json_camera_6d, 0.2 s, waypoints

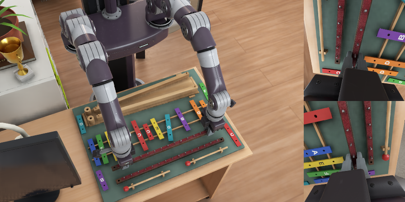R -108 241 1206, -1 56 83, 40 76 -51, 15. L 235 122 1293, -2 56 83, -40 -76 51, 15. Base. Camera 1189, 1 -56 -83
{"right": {"position": [-0.108, 0.241, 1.206], "rotation": [0.917, -0.324, 0.231, 0.398, 0.761, -0.512], "gripper": 0.015}, "left": {"position": [0.235, 0.122, 1.293], "rotation": [-0.917, 0.321, -0.235, -0.398, -0.762, 0.511], "gripper": 0.015}, "base": [0.000, 0.000, 0.000]}

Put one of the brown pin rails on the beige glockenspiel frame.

{"right": {"position": [-0.122, 0.197, 1.210], "rotation": [0.914, -0.331, 0.236, 0.406, 0.759, -0.509], "gripper": 0.000}, "left": {"position": [0.220, 0.075, 1.299], "rotation": [-0.918, 0.320, -0.235, -0.397, -0.765, 0.508], "gripper": 0.000}, "base": [0.000, 0.000, 0.000]}
